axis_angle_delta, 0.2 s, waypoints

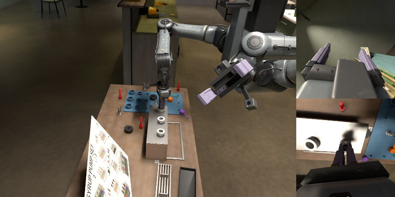R 385 -159 941, 0 0 -100, 5 -100 0, 12. L 434 585 1490, 64 74 22, 55 -25 -80, 94. Base. Camera 671 1030 1748, -14 -84 -53, -99 15 3

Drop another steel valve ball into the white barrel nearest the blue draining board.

right position: 0.0 0.0 0.0; gripper: 2.3
base: 0.0 0.0 0.0
